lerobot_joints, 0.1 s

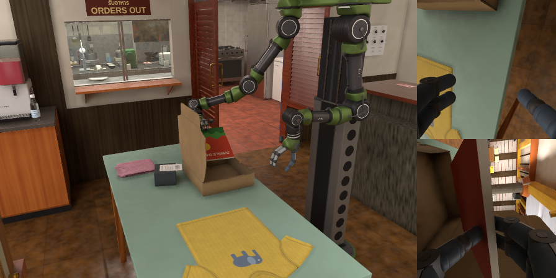R joints 29 27 47 42 -93 -116, 572 -263 214, 14 99 -7, 0 7 100, 4, tips 0 -12 144, 12 10 146, -12 10 147. L joints -7 -19 114 1 -105 7, 390 187 144, 50 0 -87, -87 0 -50, 73, tips 0 46 145, 12 -44 147, -12 -44 147. Torso joints 804. Base. Camera 1280 1350 805, -39 -86 -34, -91 42 -2
{"right_j1.pos": 29.3, "right_j2.pos": 27.4, "right_j3.pos": 47.0, "right_j4.pos": 42.3, "right_j5.pos": -93.2, "right_j6.pos": -116.5, "right_grip.pos": 3, "right_thumb_x.pos": 0.0, "right_thumb_y.pos": -11.7, "right_thumb_z.pos": 144.0, "right_index_x.pos": 11.5, "right_index_y.pos": 9.6, "right_index_z.pos": 146.2, "right_middle_x.pos": -11.5, "right_middle_y.pos": 9.6, "right_middle_z.pos": 146.8, "left_j1.pos": -7.1, "left_j2.pos": -18.7, "left_j3.pos": 114.1, "left_j4.pos": 1.4, "left_j5.pos": -105.3, "left_j6.pos": 7.2, "left_grip.pos": 58, "left_thumb_x.pos": 0.0, "left_thumb_y.pos": 45.6, "left_thumb_z.pos": 145.2, "left_index_x.pos": 11.5, "left_index_y.pos": -44.1, "left_index_z.pos": 146.6, "left_middle_x.pos": -11.5, "left_middle_y.pos": -44.1, "left_middle_z.pos": 146.6, "t1.pos": 804.1, "forward.pos": 0.0, "left.pos": 0.0, "turn_left.pos": 0.0}

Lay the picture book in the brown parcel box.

{"right_j1.pos": 24.3, "right_j2.pos": 27.6, "right_j3.pos": 46.4, "right_j4.pos": 42.2, "right_j5.pos": -92.0, "right_j6.pos": -115.6, "right_grip.pos": 0, "right_thumb_x.pos": 0.0, "right_thumb_y.pos": 5.3, "right_thumb_z.pos": 137.8, "right_index_x.pos": 11.5, "right_index_y.pos": -15.5, "right_index_z.pos": 130.5, "right_middle_x.pos": -11.5, "right_middle_y.pos": -15.3, "right_middle_z.pos": 132.0, "left_j1.pos": -7.0, "left_j2.pos": -18.8, "left_j3.pos": 114.2, "left_j4.pos": 1.4, "left_j5.pos": -105.3, "left_j6.pos": 7.2, "left_grip.pos": 58, "left_thumb_x.pos": 0.0, "left_thumb_y.pos": 46.1, "left_thumb_z.pos": 145.4, "left_index_x.pos": 11.5, "left_index_y.pos": -44.1, "left_index_z.pos": 146.6, "left_middle_x.pos": -11.5, "left_middle_y.pos": -44.1, "left_middle_z.pos": 146.6, "t1.pos": 804.2, "forward.pos": -0.1, "left.pos": 0.0, "turn_left.pos": 0.0}
